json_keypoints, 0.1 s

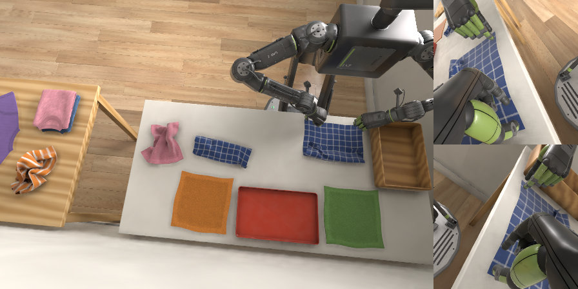R 261 -113 25, -1 0 -100, 3 100 0, 15, tips 15 26 124, 15 67 126, 7 44 74, -10 41 66, -22 39 60. L 263 125 25, 1 0 -100, -10 100 0, 15, tips 15 -26 124, 15 -68 126, 6 -43 74, -10 -40 66, -21 -39 60. Base. Camera 773 -538 1125, -29 -3 -96, -10 99 0
{"right": {"points": [261.9, -112.1, 145.0, 260.4, -130.0, 25.1, 261.3, -95.3, 24.9], "thumb": [15.0, 25.8, 124.2], "index": [15.1, 67.4, 125.6], "middle": [6.5, 43.5, 73.6], "ring": [-10.0, 40.6, 65.8], "little": [-21.5, 38.7, 59.7]}, "left": {"points": [262.3, 125.2, 145.3, 261.4, 142.5, 25.3, 264.7, 107.8, 25.3], "thumb": [14.8, -25.8, 124.2], "index": [15.0, -68.1, 125.7], "middle": [6.1, -43.4, 73.8], "ring": [-9.7, -40.1, 65.7], "little": [-21.4, -39.2, 59.9]}, "base": [0.0, 0.0, 0.000]}

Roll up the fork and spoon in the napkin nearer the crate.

{"right": {"points": [262.9, -112.4, 142.2, 261.5, -130.3, 22.3, 262.4, -95.6, 22.1], "thumb": [14.9, 25.9, 124.2], "index": [15.0, 67.0, 125.5], "middle": [6.5, 43.7, 73.9], "little": [-21.3, 38.7, 59.8]}, "left": {"points": [263.4, 125.2, 142.3, 262.4, 142.5, 22.3, 265.8, 107.9, 22.3], "thumb": [14.4, -25.1, 124.3], "index": [14.8, -67.7, 125.7], "middle": [6.0, -43.5, 74.0], "ring": [-9.8, -40.0, 65.4], "little": [-21.2, -39.3, 59.9]}, "base": [0.0, -0.2, 0.000]}
